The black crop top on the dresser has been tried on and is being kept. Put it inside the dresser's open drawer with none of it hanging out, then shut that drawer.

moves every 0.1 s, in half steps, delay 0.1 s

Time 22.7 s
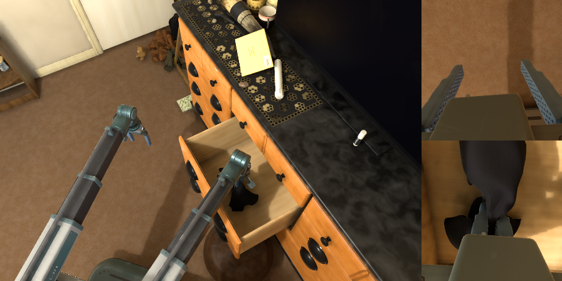C559 R508824383500600500588500547015e496761361 L392824443500600500595500470080e385761418

R498496500500500500540
R500496500500500500540
R500496498500500500529
hold
hold
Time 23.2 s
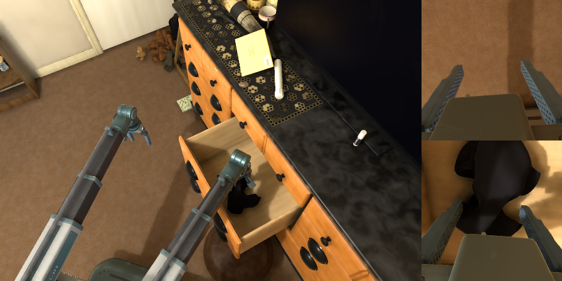C559 R508824383500600500588500547080e495761361 L392824443500600500595500470080e385761418

R500496500
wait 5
R500494500 L500494500
R500486500e500490502 L500486500e500490500
R500472498e500476500 L500472498e500476500
R498454498e500464500 L498454498e500464500
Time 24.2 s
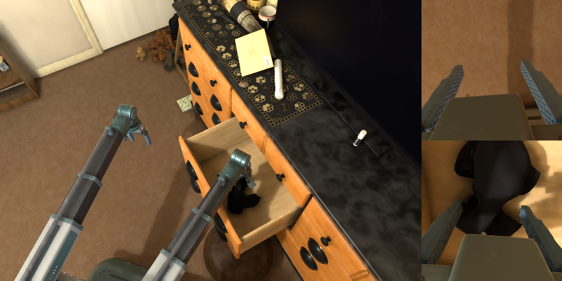C559 R508823383500600500588500547080e496760361 L393823444500600500595500470080e385760418

R498442500e500456502 L498442498e500456500
R500436500e500454502 L500436500e500454502
R500438500e500456502 L500438500e500456502
R500440498e500456500 L500440500e500456500
R500450498e500456500 L500450498e500456500
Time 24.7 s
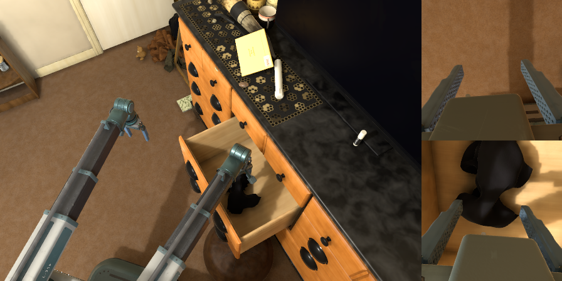C559 R508812383500600500588500547080e495749361 L392812443500600500595500470080e385749418

R500466498e500470500 L500466498e500470500
hold
hold
hold
hold
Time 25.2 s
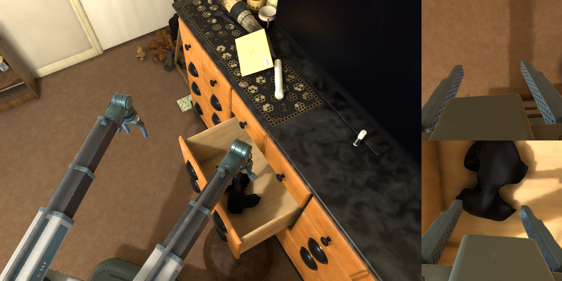C559 R508806383500600500588500547080e495743361 L393806443500600500595500470080e385743418

R504496502503502492500
R508494503505506484500
R512490505508508473500
R517486507512508467460
R519478507514508465460
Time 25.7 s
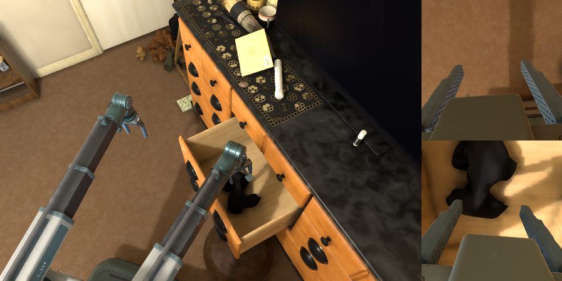C559 R510805384514599505589485543080e491743360 L392806443500600500595500470080e385743418

R521474509513508463460
R519468509515508463500
R519462507516510465500
R517458507516508465460
R516452505516508465460
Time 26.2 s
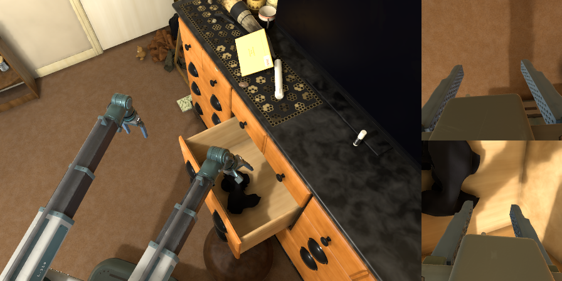C559 R516798386546588515582452531044e478743355 L393806443500600500595500470080e385743418

R512448501513510463460
R506442498511512463500
R499440492509512463500
R495436486507512463500
R491432485507512463500
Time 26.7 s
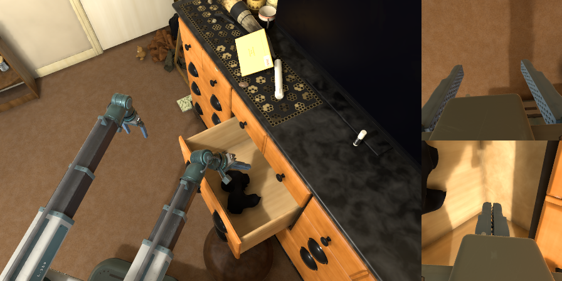C559 R518784386573566517564425517000e465743352 L392806443500600500595500470080e385743418

R489428483507512463500
R476426480509510463500
R460430473508510467500
R435448461506508477500
R414470452503504488500
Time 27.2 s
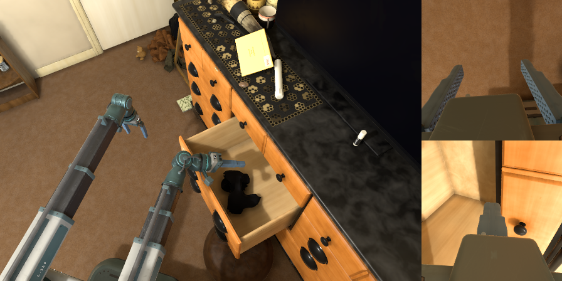C559 R508767379592538513538407505000e445743347 L392806443500600500595500470080e385743418

R404486447
R402494447
R400498447
R400502449500500502500
R408518452499500510500
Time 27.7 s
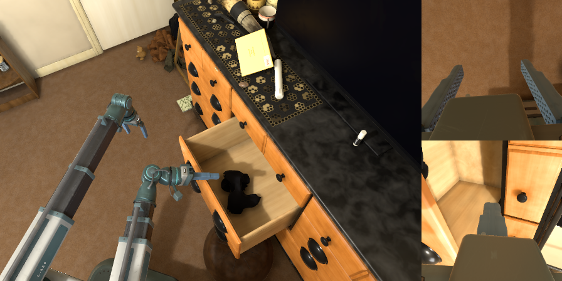C559 R485765366592536513535407505000e428743335 L392806443500600500595500470080e385743418

R419536458497500520500
R444556472496500530500
R469568486495502536500
R486570495495502540500
R494566498495500538500
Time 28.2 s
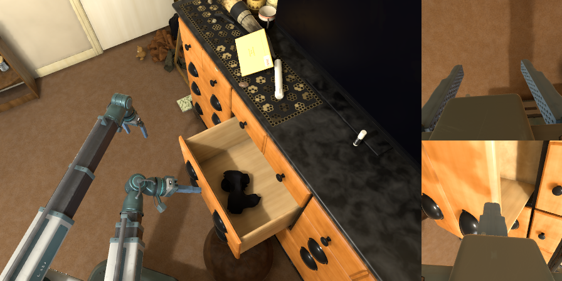C559 R469780358580559511559419508000e419743327 L392806443500600500595500470080e385743418

R517550509496500530500
R542532521497500520500
R567514533499500512500
R585504542
R602502551
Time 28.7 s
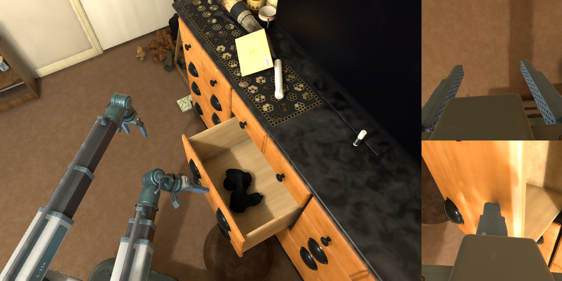C559 R478787363569572509571430510000e430742332 L392805443500600500595500470080e385742418

R606500553 L500498500
R606498553
R606496553
R604496553
R602496551
